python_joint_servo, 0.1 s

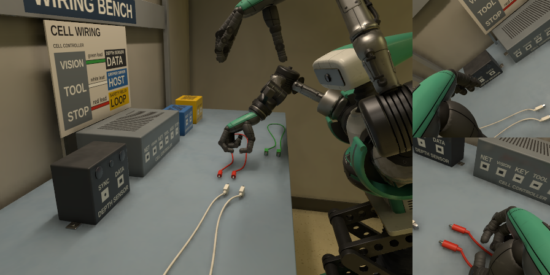R joints 135 29 -93 118 -106 66 -78, 501 93 45, -4 42 -91, 100 6 -1, 6, tips 17 31 104, 19 61 106, 6 43 72, -10 40 65, -21 39 58. L joints 165 58 -78 87 98 -115 32, 452 309 340, 0 0 -100, -100 0 0, 96, tips 15 12 123, 21 -106 124, 4 -106 125, -13 -107 122, -28 -104 102. Torso joints 75. Base. Camera 408 945 370, 20 -93 -30, -98 -21 0
right.servo_j([2.362, 0.501, -1.623, 2.054, -1.852, 1.144, -1.357])
right.gripper.move(0.006)
right.move_thumb(0.017, 0.031, 0.104)
right.move_index(0.019, 0.061, 0.106)
right.move_middle(0.006, 0.043, 0.072)
right.move_ring(-0.010, 0.040, 0.065)
right.move_little(-0.021, 0.039, 0.058)
left.servo_j([2.876, 1.009, -1.364, 1.515, 1.703, -2.013, 0.552])
left.gripper.move(0.096)
left.move_thumb(0.015, 0.012, 0.123)
left.move_index(0.021, -0.106, 0.124)
left.move_middle(0.004, -0.106, 0.125)
left.move_ring(-0.013, -0.107, 0.122)
left.move_little(-0.028, -0.104, 0.102)
torso.move(0.075)
base.move(0.000, 0.000, 0.000)

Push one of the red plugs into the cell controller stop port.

right.servo_j([2.343, 0.469, -1.640, 2.046, -1.895, 1.135, -1.321])
right.gripper.move(0.012)
right.move_thumb(0.017, 0.028, 0.106)
right.move_index(0.018, 0.066, 0.107)
right.move_middle(0.006, 0.044, 0.075)
right.move_little(-0.021, 0.039, 0.060)
left.servo_j([2.875, 1.009, -1.364, 1.516, 1.704, -2.013, 0.553])
